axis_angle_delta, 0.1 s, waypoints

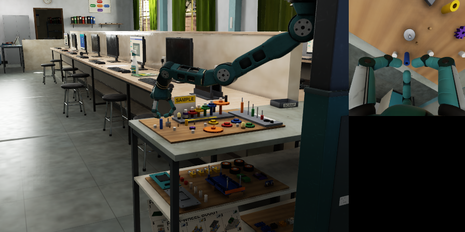R 559 385 835, 0 0 -100, -99 -15 0, 24, tips 0 -20 136, 17 10 137, -18 10 136. Base. Camera -960 968 1241, 89 -38 -24, -40 -92 0

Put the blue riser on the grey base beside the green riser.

position: 0.0 0.0 -1.6; rotation: 0.79 -0.48 -0.37 0.2; gripper: 2.1; thumb: 0.0 0.3 0.0; index: -0.2 -0.1 0.0; middle: 0.2 -0.1 0.0
base: 0.0 0.0 0.0
